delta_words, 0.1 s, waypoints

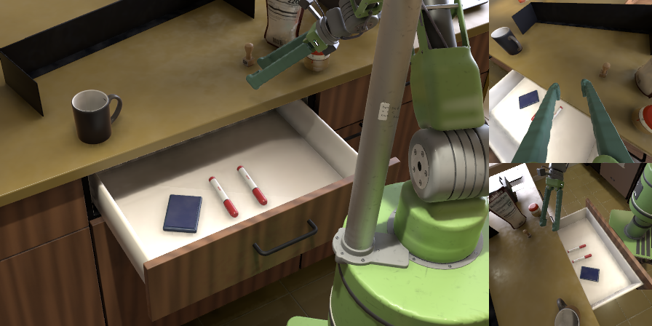R 70 1133 1590, -66 71 25, 35 1 94, 60. Camera 1416, 2 67 74, 100 -2 0

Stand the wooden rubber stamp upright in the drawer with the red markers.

R right 4 up 7 away 29 tipaway 0
